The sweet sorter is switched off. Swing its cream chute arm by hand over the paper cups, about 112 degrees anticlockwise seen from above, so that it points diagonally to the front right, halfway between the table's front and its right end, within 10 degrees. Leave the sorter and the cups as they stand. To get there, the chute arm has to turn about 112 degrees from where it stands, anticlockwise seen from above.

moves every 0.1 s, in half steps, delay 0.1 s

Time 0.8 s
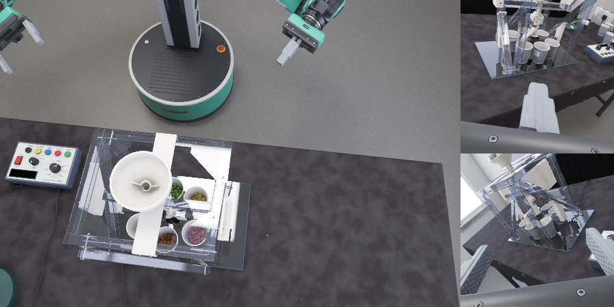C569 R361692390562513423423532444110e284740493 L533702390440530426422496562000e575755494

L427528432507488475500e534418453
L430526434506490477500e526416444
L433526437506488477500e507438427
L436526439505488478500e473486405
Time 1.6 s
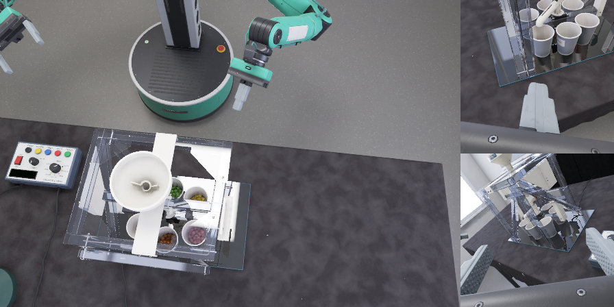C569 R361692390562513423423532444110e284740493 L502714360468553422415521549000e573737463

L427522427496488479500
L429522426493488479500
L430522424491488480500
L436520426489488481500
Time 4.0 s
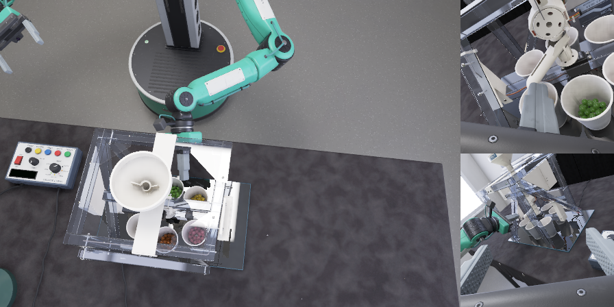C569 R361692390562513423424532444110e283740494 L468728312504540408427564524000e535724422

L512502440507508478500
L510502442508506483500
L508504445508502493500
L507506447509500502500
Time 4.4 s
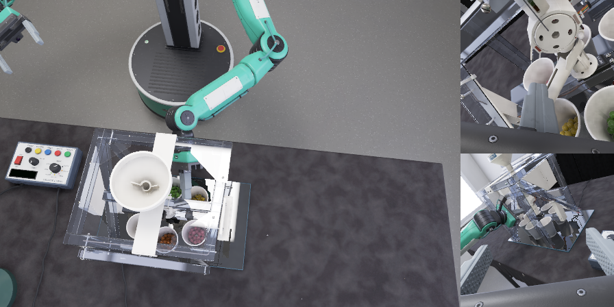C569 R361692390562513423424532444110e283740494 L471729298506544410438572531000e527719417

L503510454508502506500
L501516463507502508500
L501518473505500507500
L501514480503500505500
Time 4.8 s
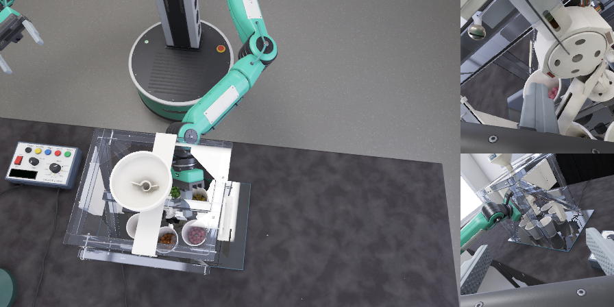C569 R361692390562513423424532444110e283740494 L471732288504549413436568536000e519717414

L498510493503500505500
L499506504503500502500
L500502516503498502500
L500500523503496505500
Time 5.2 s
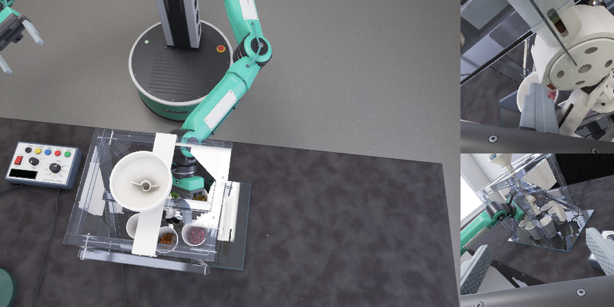C569 R361692390562513423424532444110e283740494 L471735287503552414434565537000e517717414

L499502530504492511500
L497506536508490516500
L492506539508490519500
L486504543509492520500
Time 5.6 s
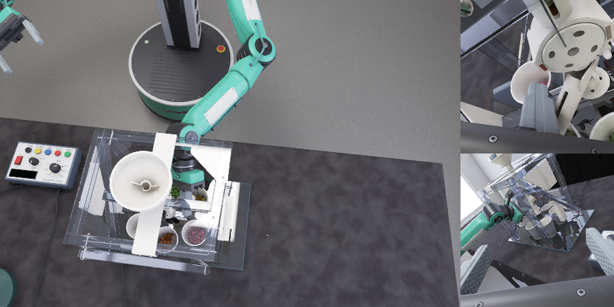C569 R361692391562513423424532444110e283740494 L470735293503555416428559536000e521719415

L481502544509500520500
L476500543508506519500
L473500540506510518500
L469500536506512515500
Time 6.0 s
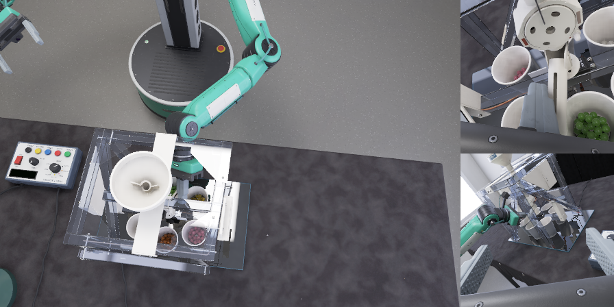C569 R361692391562513423424532444110e283740494 L466736302496560420419545539000e526722417

L464500530506512512500
L461498523504510511500
L462498516504508508500
L465498508502506504500
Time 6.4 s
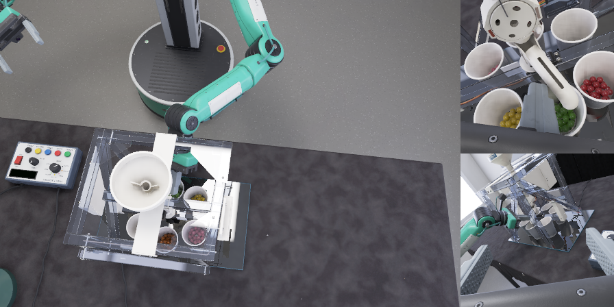C569 R361692390562513423424532444110e283740494 L458737308483562424419535547000e527725419

L473498502500504503500
L480498499500504503500
L490498500500504500500
hold
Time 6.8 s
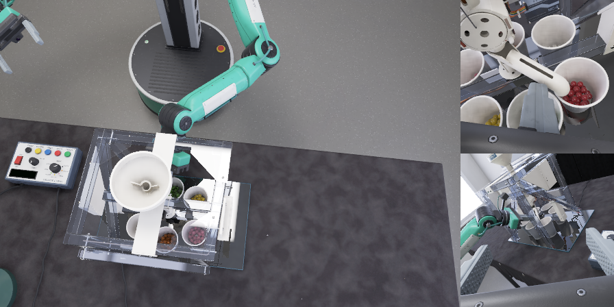C569 R361692390562513423424532444110e283740494 L452737308478563425420533550000e524725417

hold
hold
L509498517
L515496535
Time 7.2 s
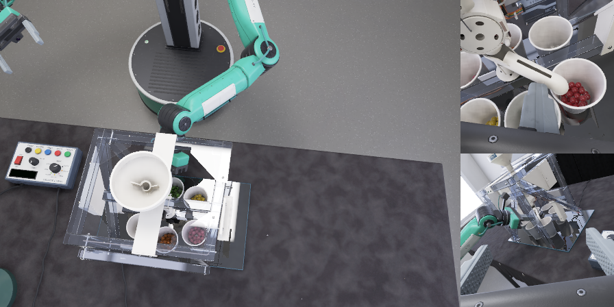C569 R361692390562513423424532444110e283740494 L451737309478563425421533551000e524725417

L521496547
L521496555500500500540
L523494561500500500540
L523490567500500500540
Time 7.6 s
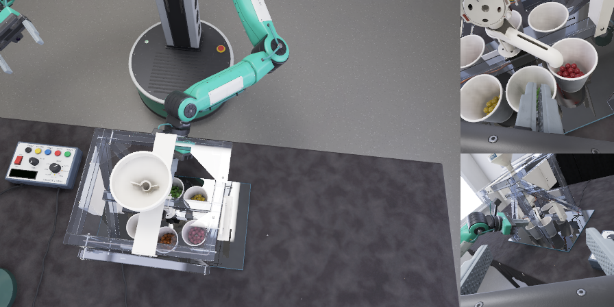C569 R361692391562513423424532444110e283740494 L456736319478562425420533551015e532727421

L527482575500500500540
L527472582502500501540e554490528
L525462584502500501540
L521454580501500498526
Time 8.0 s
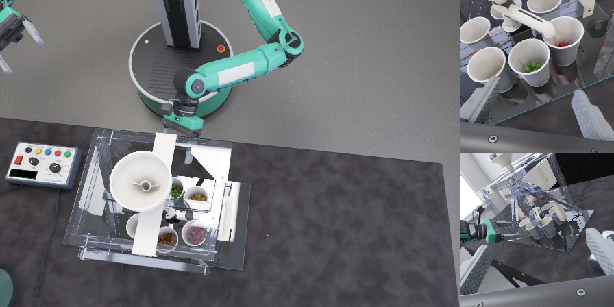C569 R361692391562513423424532444110e283740494 L461732336478562425420533550095e544727428

L516458566
L510466549
L506480525
L503492510
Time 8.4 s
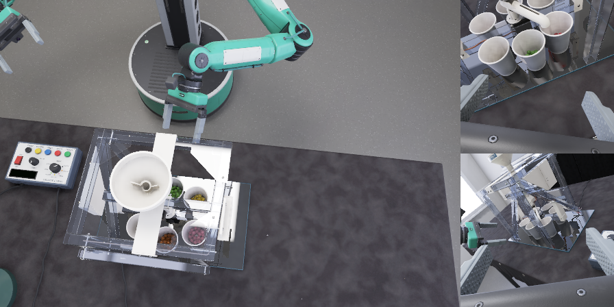C569 R361692391562513423424532444110e283740494 L464724348479563425420533550110e552724432

hold
hold
hold
hold
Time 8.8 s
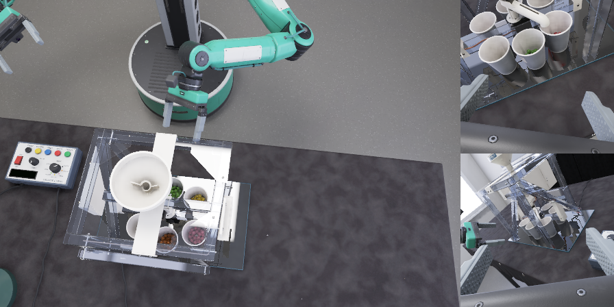C569 R361692390562513423424532444110e283740493 L464724349479563425420533551110e552723432

hold
hold
hold
hold
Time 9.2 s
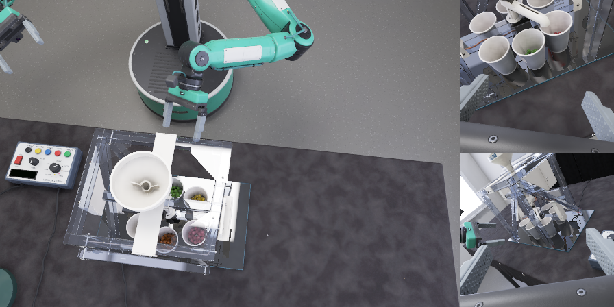C569 R361692390562513423424532444110e283740494 L464724348479563425420533551110e552723432

done
